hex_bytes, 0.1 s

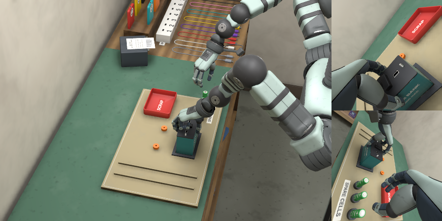R 164 1237 1558, 0 100 0, -75 1 -66, 34, tips 12 16 104, 20 63 105, 5 62 105, -8 34 55. L 102 1297 1369, 0 100 0, 98 0 -21, 56, tips 13 -5 105, 20 -74 106, 5 -73 105, -9 -34 55. Base. Camera 2236, 1 66 75, 100 -2 0

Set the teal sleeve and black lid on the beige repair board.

8008008008008008009298008008008008008008008008008008008008017FF7B380080080080B800800800800800800800800800800800800800800800
